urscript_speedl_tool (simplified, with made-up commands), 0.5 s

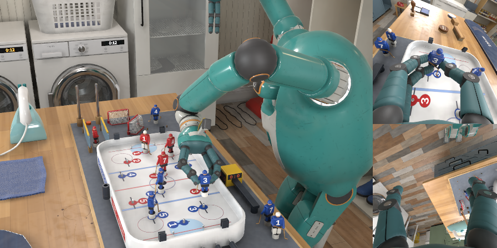R 102 405 1718, -1 100 0, 2 0 -100, 126, tips 0 -75 146, 12 74 147, -12 74 147. L 46 599 952, 17 44 -88, -92 -26 -30, 13, tips 0 17 145, 12 -18 147, -12 -9 144. Base. Camera 718, 0 43 90, 100 -1 0

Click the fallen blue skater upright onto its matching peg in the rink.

right: speedl(in_tool([0.000, 0.000, 0.000, 0.00, 0.00, 0.00]), a=5)
right: rq_move(0)
right: set_thumb([0.000, 0.000, 0.000])
right: set_index([0.000, 0.000, 0.000])
right: set_middle([0.000, 0.000, 0.000])
left: speedl(in_tool([-0.016, -0.002, 0.021, -0.01, 0.03, 0.00]), a=5)
left: rq_move(254)
left: set_thumb([0.000, 0.009, 0.002])
left: set_index([0.000, -0.006, 0.002])
left: set_middle([0.000, -0.006, 0.002])
set_base([0.000, 0.000, 0.000])
